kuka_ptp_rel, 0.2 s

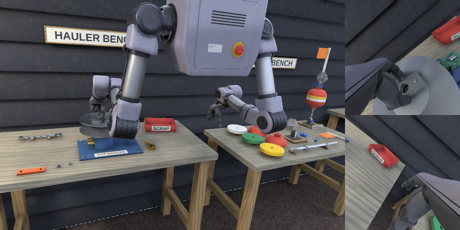R joints -27 6 129 3 -65 4, 329 -290 143, 0 0 -100, 100 0 0, 96, tips 15 -12 123, 26 105 124, 5 106 125, -16 106 122, -40 102 103. L joints -7 11 118 9 -73 4, 436 312 167, 0 0 -100, -100 2 0, 38, tips 15 -20 124, 23 -73 126, 5 -73 125, -12 -42 56, -28 -39 51. Torso joints 578. Base. Camera -737 455 580, 87 -39 -31, -39 -92 8

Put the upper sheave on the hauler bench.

L: PTP_REL {A1 0.19, A2 0.24, A3 0.91, A4 0.15, A5 -1.07, A6 0.27}
L: GRIP(22.8)
